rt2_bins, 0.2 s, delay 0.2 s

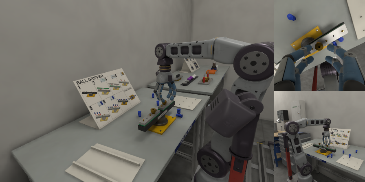R 588 -79 135, 0 0 -100, -50 -86 -1, 40, tips 19 -28 147, 18 28 146, -18 25 146, -18 -25 146. Base. Camera 254 590 424, 59 -75 -30, -80 -60 -8

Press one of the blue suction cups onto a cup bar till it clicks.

0 129 109 129 127 101 182 175 128 128 128 128 128 128 128 128 128 128 128 128 128 128 128
